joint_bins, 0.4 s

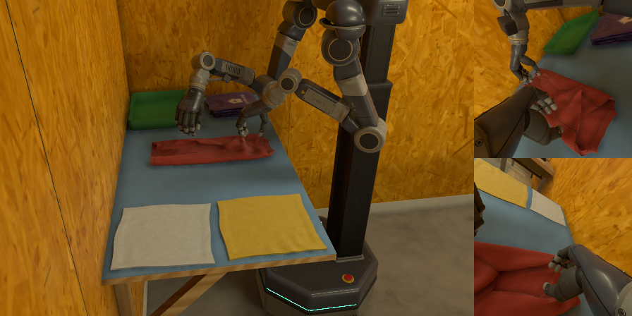R joints -13 28 -5 87 27 -84 -37, 499 14 888, 2 3 -100, 50 86 4, 30, tips 15 24 125, 21 69 125, 4 69 125, -13 70 122, -27 72 109. L joints -19 -20 -12 135 -6 -76 2, 303 67 888, 3 -1 -100, -90 43 -3, 32, tips 15 -23 124, 21 -71 125, 4 -71 125, -13 -71 122, -27 -73 109. Torso joints 600. Base. Camera 552 1389 1564, -13 -86 -50, -99 15 -1

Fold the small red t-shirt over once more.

130 90 128 179 116 121 146 123 128 126 128 128 130 128 128 130 128 128 130 128 128 130 128 131 117 146 133 155 133 97 123 128 128 128 128 128 128 128 128 128 128 128 128 128 127 128 128 128 128 128
